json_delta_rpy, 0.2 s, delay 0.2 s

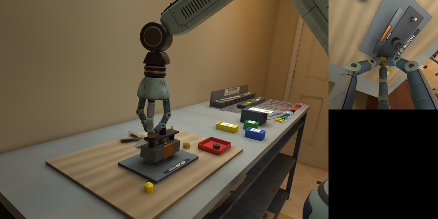R 470 193 136, 0 0 -100, -100 -4 0, 14, tips 0 -15 147, 13 7 146, -13 8 147. Base. Camera 44 697 353, 59 -77 -24, -78 -62 7

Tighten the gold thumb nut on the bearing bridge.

{"arm": {"position": {"x": 0.3, "y": -0.1, "z": -0.8}, "rotation": {"roll": -0.1, "pitch": -0.5, "yaw": -22.5}}}
